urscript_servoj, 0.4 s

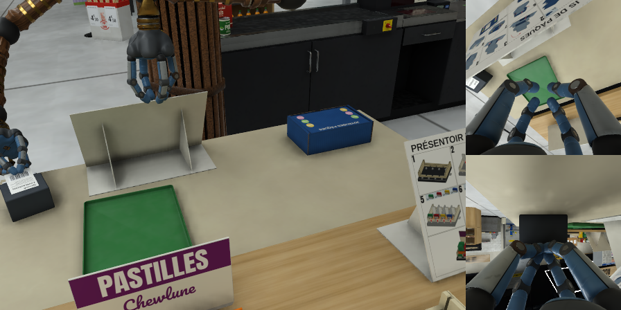R joints 42 62 -114 76 -7 17 20, 793 -11 85, 42 83 -36, -52 55 66, 0, tips 0 -8 176, 9 2 178, -1 11 178, -10 1 178. L joints 76 82 -88 124 77 -93 21, 576 400 317, 13 5 -99, -90 43 -10, 29, tips 0 25 179, 25 0 179, 0 -24 179, -24 0 179. Torso joints 441. Base. Camera 1432 1137 735, -76 -44 -49, -48 88 -5
servoj([0.7394, 1.0894, -1.9897, 1.3226, -0.1139, 0.3044, 0.3464]) # right
rq_move(255) # right
set_thumb([0.000, -0.008, 0.176]) # right
set_index([0.009, 0.002, 0.178]) # right
set_middle([-0.001, 0.011, 0.178]) # right
set_ring([-0.010, 0.001, 0.178]) # right
servoj([1.3290, 1.4281, -1.5302, 2.1675, 1.3419, -1.6254, 0.3732]) # left
rq_move(217) # left
set_thumb([0.000, 0.025, 0.179]) # left
set_index([0.025, 0.000, 0.179]) # left
set_middle([0.000, -0.024, 0.179]) # left
set_ring([-0.024, 0.000, 0.179]) # left
set_torso([0.441])
set_base([0.000, 0.000, 0.0000])

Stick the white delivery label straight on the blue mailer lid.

servoj([0.7819, 1.2119, -2.0220, 1.4756, -0.0886, 0.2348, 0.4168]) # right
set_thumb([0.000, 0.016, 0.158]) # right
set_index([-0.030, 0.000, 0.145]) # right
set_middle([-0.001, -0.028, 0.146]) # right
set_ring([0.029, 0.000, 0.146]) # right
servoj([1.3309, 1.4288, -1.5288, 2.1707, 1.3428, -1.6261, 0.3745]) # left
rq_move(216) # left
set_middle([0.000, -0.025, 0.179]) # left
set_ring([-0.025, 0.000, 0.179]) # left
